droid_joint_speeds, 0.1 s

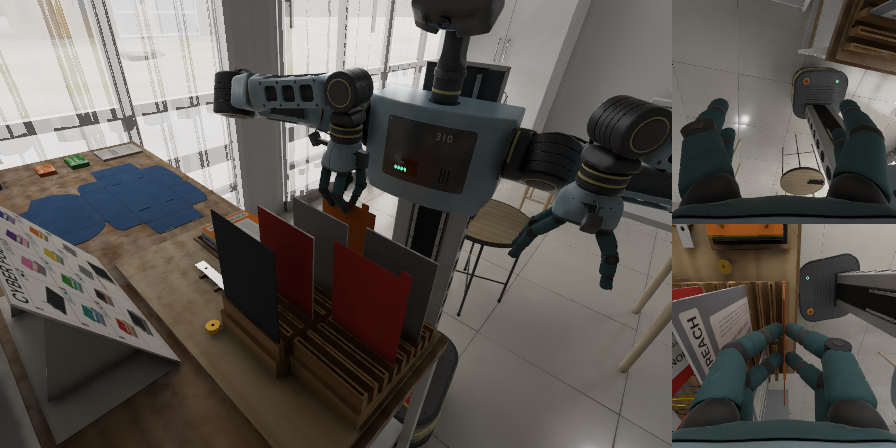R joints 104 41 -77 129 -68 100 101, 310 -97 223, 0 0 -100, -98 18 0, 0, tips 18 -7 132, 19 8 131, -19 8 131, -19 -9 131. L joints 128 91 -95 141 -63 111 -35, 273 299 233, 0 0 -100, 0 -100 0, 112, tips 19 66 131, 19 -66 131, -19 -66 131, -19 66 131. Torso joints 633. Base. Camera 854 209 576, -72 -42 -55, -53 85 5

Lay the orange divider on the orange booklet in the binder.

[0.07, -0.03, 0.06, -0.07, 0.10, 0.06, -0.01, 1.00, 0.000, 0.006, -0.012, 0.000, -0.020, -0.014, 0.000, -0.018, -0.017, 0.000, 0.014, -0.015, 0.00, 0.00, 0.00, 0.00, 0.00, 0.00, 0.00, 0.00, 0.000, 0.000, 0.000, 0.000, 0.000, 0.000, 0.000, 0.000, 0.000, 0.000, 0.000, 0.000, 0.000, 0.000, 0.000, 0.00]
